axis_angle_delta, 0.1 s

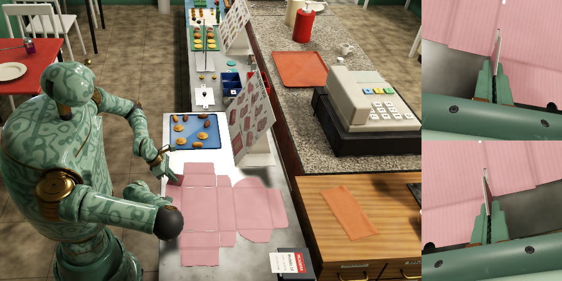R 371 -91 869, 56 -4 -83, -6 -100 0, 2. L 387 139 870, 56 -5 -83, -6 -100 2, 2. Base. Camera 393 -971 2045, 9 75 -66, 99 -10 3

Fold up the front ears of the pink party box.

right position: 1.1 -0.1 0.4; rotation: 0.06 1.00 0.00 13.7; gripper: 0.0
left position: 1.1 0.1 0.4; rotation: 0.13 0.99 0.00 13.0; gripper: 0.0
